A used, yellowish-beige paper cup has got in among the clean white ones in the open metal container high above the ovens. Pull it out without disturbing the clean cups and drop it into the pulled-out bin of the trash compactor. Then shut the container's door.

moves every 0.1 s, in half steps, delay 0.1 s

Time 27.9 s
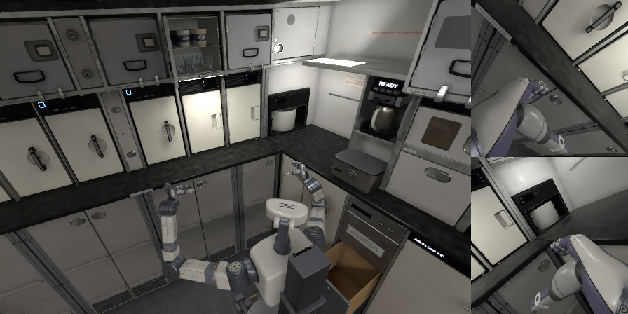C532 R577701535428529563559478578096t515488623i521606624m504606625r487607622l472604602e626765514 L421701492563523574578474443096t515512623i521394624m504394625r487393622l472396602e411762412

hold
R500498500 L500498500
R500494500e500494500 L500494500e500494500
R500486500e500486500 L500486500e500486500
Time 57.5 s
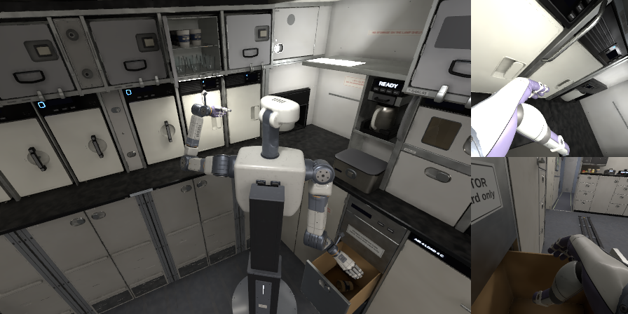C532 R664820441561579502531479407079t515500624i521594625m504594625r488594622l473593608e588729424 L481621591594523524530474408096t515512623i521394624m504394625r487393622l472396602e423678523

R475438496e472480447 L438478457509494499500t500496501i500507501m500505500r500505500l500503502
R470428497e489474433 L424472449511494498500t500494500i500505500m500505500r500505500l500504502
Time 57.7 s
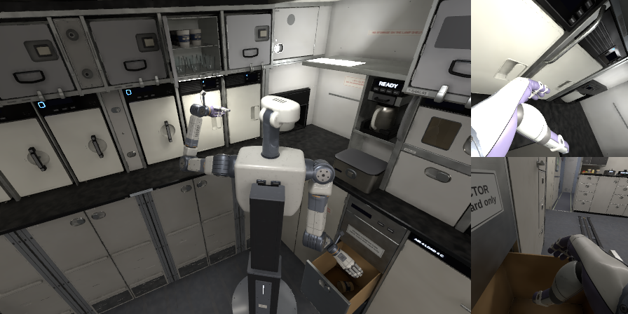C532 R662816441561579502531479407079t515500624i521594625m504594625r488594622l473593608e585728421 L477620589594523526531476408095t515509624i521399625m504398625r488397622l472398604e421678521

R468426498e494470430 L415468441513492499500t500494500i500505500m500505500r500505500
R469426499e486472441 L415468438514492501500t500495500i500504500m500505500r500505500l500503501
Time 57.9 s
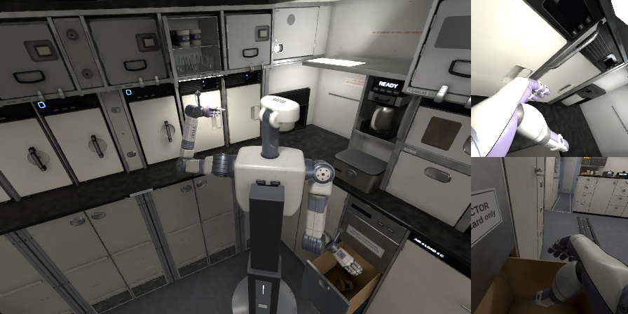C532 R659809441561579502531479407079t515500624i521594625m504594625r488594622l473593608e583725414 L470617585593521529533479408089t515506624i521403626m504400625r488400622l472400605e417678517

R471428498e494470446 L414470436514492501500t500495500i500505500m500505500r500505500
R471432498e498472453 L412470436514492501500t500494500i500504500m500505500r500505500
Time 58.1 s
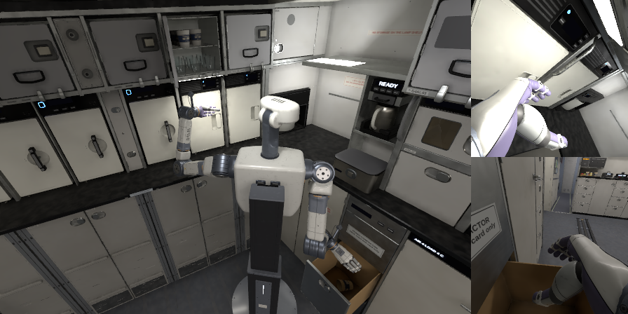C532 R656802440561579502531479407079t515500624i521594625m504594625r488594622l473593608e582722408 L461614578592519533536484408082t515502624i521406626m504404625r488403622l472402606e414679513

R478444499e495478464 L412470433516490500500t500495500i500504500m500505500r500505500l501510503
R484460500e490486478 L415466434514490501500t500495500i500504500m500505500r500505500l501515503
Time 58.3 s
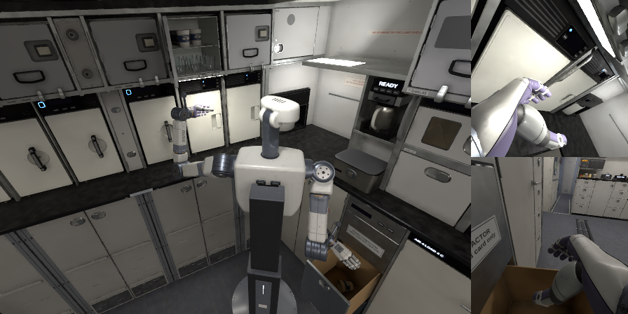C532 R653794440561579502531479407079t515500624i521594625m504594625r488594622l473593608e582719403 L452611572591518536539488409076t515499624i521409626m504407625r488407622l472403606e413680510

R491478501 L420462433513490502500t500495500i500504500m500505500r500505500
L421454432513488502500t500495500i500504500m500505500r500505500l500508501
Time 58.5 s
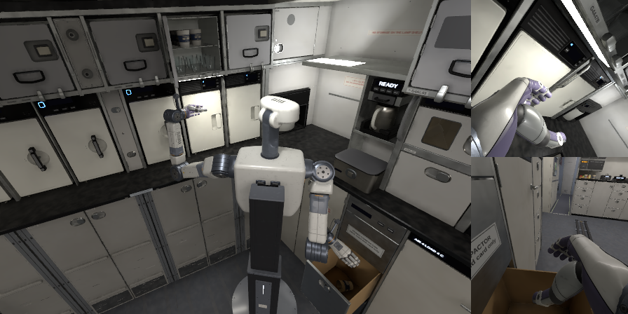C532 R651790440561579502531479407079t515500624i521594625m504594625r488594622l473593608e580717400 L443607565590516541542493410070t515496624i521411626m504410625r488410622l473413608e412681508

L427448431511488503500t500495500i500505500m500505500r500505500l500507500
L431442429510488506500t500495500i500505500m500505500r500505500l500506500
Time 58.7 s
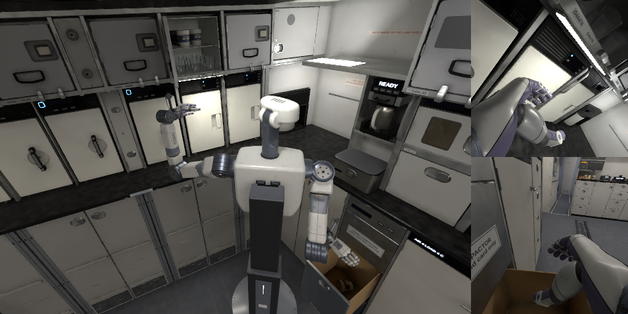C532 R651789440561579502531479407079t515500624i521594625m504594625r488594622l473593608e580717400 L435603558588515545546498411064t515493624i521414625m504413625r488413621l473418609e410679506

L435438429508486507500t500495500i500505500m500505500r500505500l500505500
L437436428508486507500t500496500i500505500m500505500r500505500l500506500
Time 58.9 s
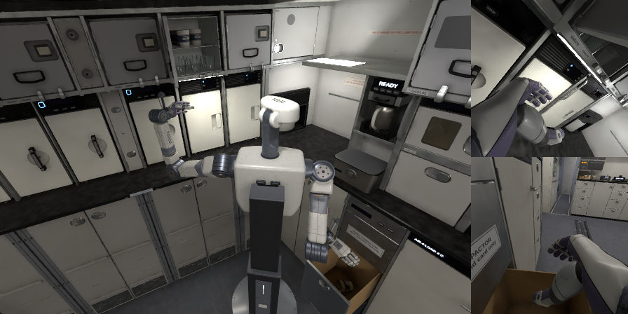C532 R651789440561579502531479407079t515500624i521594625m504594625r488594622l473593608e580717400 L428597552586514549550501413058t515490624i521417625m504417625r488416622l473423609e407674504

L439434427508486507500t500496500i500505500m500505500r500505500l500506500
L441434426511486507500t500496500i500505500m500505500r500505500l500505500
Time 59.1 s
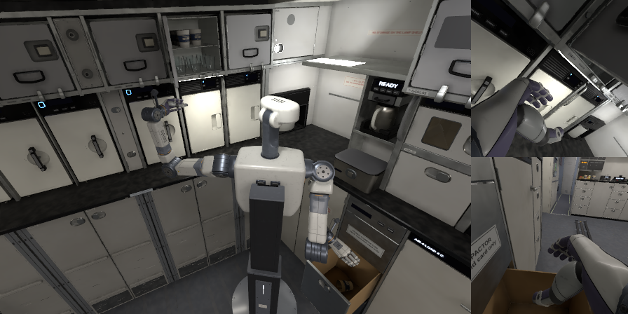C532 R651789440561579502531479407079t515500624i521594625m504594625r488594622l473593608e580717400 L421591544583515554554505416052t515487624i521420626m504420625r488420622l473426609e403668501

L446432427509484508500t500496500i500505500m500505500r500505500l500505500
L451428427508484507500t500496500i500505500m500505500r500505500l500505500
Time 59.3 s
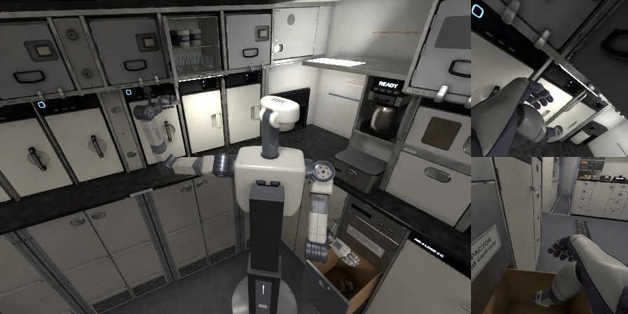C532 R651789440561579502531479407079t515500624i521594625m504594625r488594622l473593608e580717400 L415584537580515559558509419046t515484624i521423626m504423625r488423622l473430609e400662497

L461422430508486507500t500496500i500505500m500505500r500505500l500505500
L475420433510486506500t500496500i500505500m500505500r500505500l500505500
